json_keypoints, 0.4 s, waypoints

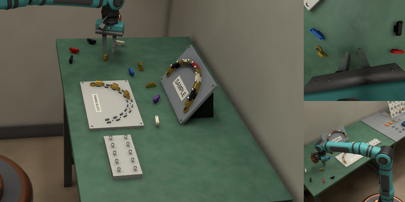R 531 438 67, 0 -1 -100, -100 3 0, 26. Camera 738 -1435 1027, 0 84 -54, 99 6 9
{"arm": {"points": [531.1, 439.3, 187.2, 554.3, 437.8, 67.2, 508.1, 439.1, 67.1]}}

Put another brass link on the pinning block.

{"arm": {"points": [517.6, 474.2, 165.6, 540.5, 471.8, 45.6, 494.5, 476.7, 45.7]}}
